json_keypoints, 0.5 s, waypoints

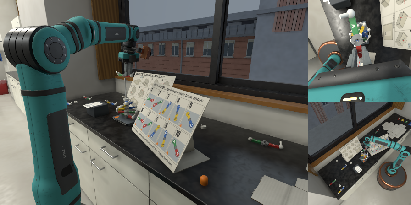R 521 342 1104, -2 17 -99, 99 13 0, 15. Base. Camera 21 -566 1231, 58 76 -28, 80 -61 -1
{"arm": {"points": [523.2, 322.1, 1222.2, 503.5, 340.0, 1103.9, 538.1, 344.7, 1104.0]}, "base": [0.0, 0.0, 0.000]}

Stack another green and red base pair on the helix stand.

{"arm": {"points": [522.8, 321.2, 1152.2, 505.9, 339.6, 1033.9, 534.7, 343.5, 1034.0]}}
